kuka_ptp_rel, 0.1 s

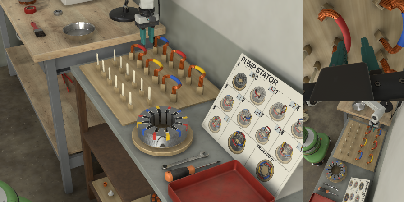R joints -56 71 95 79 -72 -83 -109, 837 104 115, 0 0 -100, 99 -11 0, 28. Torso joints 535. Base. Camera -132 -1470 1007, 44 71 -55, 84 -54 -1

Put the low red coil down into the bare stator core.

PTP_REL {A1 -0.48, A2 -0.91, A3 0.48, A4 -0.32, A5 0.82, A6 0.66, A7 0.48}
